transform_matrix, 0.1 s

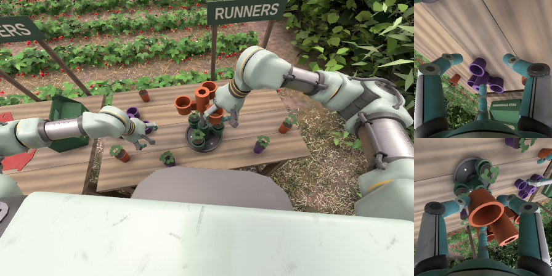R 453 -1 268, 15 36 -92, 35 85 39, 55, tips 0 -34 146, 31 18 146, -31 18 146. L 426 308 130, 39 2 -92, -92 -5 -39, 81, tips 0 49 147, 42 -24 147, -42 -24 147. Base. Camera 93 6 715, 49 3 -87, 7 -100 0
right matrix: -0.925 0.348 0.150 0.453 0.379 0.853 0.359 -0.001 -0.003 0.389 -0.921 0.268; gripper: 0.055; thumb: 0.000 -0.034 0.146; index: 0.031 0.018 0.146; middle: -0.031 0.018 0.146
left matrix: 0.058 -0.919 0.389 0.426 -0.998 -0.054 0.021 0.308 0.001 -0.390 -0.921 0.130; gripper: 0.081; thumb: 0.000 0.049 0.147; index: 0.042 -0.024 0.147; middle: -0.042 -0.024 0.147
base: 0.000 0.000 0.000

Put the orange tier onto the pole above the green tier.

right matrix: -0.925 0.348 0.155 0.453 0.381 0.851 0.362 -0.001 -0.006 0.394 -0.919 0.241; gripper: 0.040; thumb: 0.000 -0.020 0.141; index: 0.010 0.008 0.138; middle: -0.011 0.007 0.138
